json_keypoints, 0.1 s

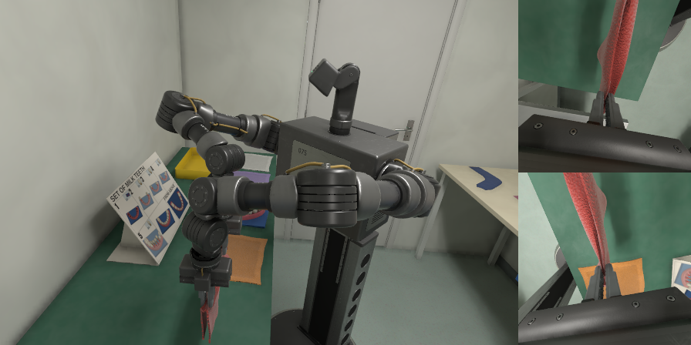R 419 -88 991, 1 0 -100, 71 -71 0, 6. L 552 45 990, -1 0 -100, -70 71 0, 6. Base. Camera 831 509 1588, -61 -67 -43, -76 65 6
{"right": {"points": [418.5, -88.8, 1110.6, 410.2, -79.0, 990.6, 428.8, -97.6, 990.6]}, "left": {"points": [553.2, 45.6, 1109.6, 543.0, 54.3, 989.6, 561.3, 35.8, 989.6]}, "base": [0.0, 0.0, 0.000]}

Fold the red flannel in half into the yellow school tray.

{"right": {"points": [417.6, -89.2, 1110.4, 409.5, -80.6, 990.3, 426.7, -97.7, 990.4]}, "left": {"points": [553.9, 46.7, 1110.2, 544.7, 55.8, 990.2, 562.4, 38.0, 990.1]}}
